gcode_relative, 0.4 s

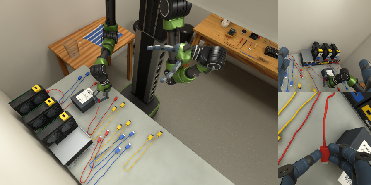R 488 50 942, 49 -3 -87, 67 -62 40, 10, tips 0 -13 143, 12 15 145, -12 13 146. L 367 352 1433, 81 -50 -29, -40 -85 34, 126, tips 0 75 145, 12 -74 147, -12 -74 147. Base. Camera 805 582 1934, -46 -32 -83, -65 76 7

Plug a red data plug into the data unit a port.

T1 G91 G1 X53.1 Y7.1 Z14.0 A-15.3 B-7.9 C31.0 S0.0
T2 G91 G1 X0.3 Y0.1 Z-0.1
